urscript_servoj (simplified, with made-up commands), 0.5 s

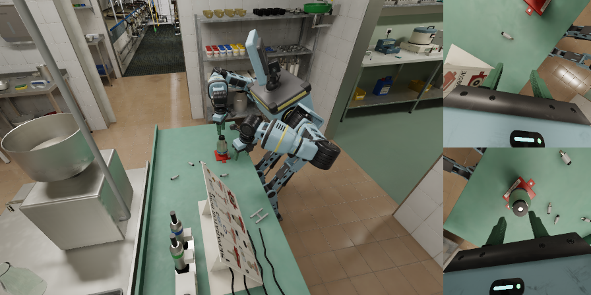R joints 140 2 -95 84 114 -88 120, 447 66 184, 0 1 -100, 63 78 0, 48. L joints 151 72 -105 115 -65 90 -30, 421 326 197, 6 -24 -97, -96 -26 1, 58. Torso joints 408. Base. Camera 728 1057 875, -21 -75 -62, -96 29 -2
right: servoj([2.4405, 0.0403, -1.6647, 1.4730, 1.9888, -1.5334, 2.0866])
right: rq_move(144)
left: servoj([2.6329, 1.2643, -1.8246, 2.0158, -1.1374, 1.5703, -0.5298])
left: rq_move(122)
set_torso([0.408])
set_base([0.000, 0.000, 0.0000])

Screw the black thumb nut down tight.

right: servoj([2.4853, 0.3889, -1.6698, 1.8030, 2.0002, -1.5462, 2.0688])
left: servoj([2.6335, 1.2639, -1.8242, 2.0162, -1.1371, 1.5707, -0.5289])
set_base([0.000, 0.000, 0.0001])
